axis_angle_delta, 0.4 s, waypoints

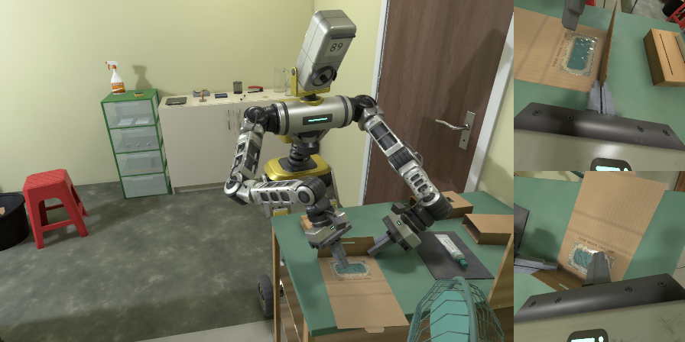R 601 -142 44, 38 30 -88, 36 -92 -16, 0. L 556 -24 19, -17 -72 -67, -97 23 -1, 1. Base. Camera 1185 -507 638, -87 22 -44, 26 96 -4

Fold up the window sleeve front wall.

right position: -0.2 0.2 0.7; rotation: 0.17 -0.50 0.85 17.1; gripper: 0.0
left position: 0.0 0.0 -0.3; rotation: 0.47 0.88 0.02 0.4; gripper: 0.0
base: 0.0 0.0 0.0
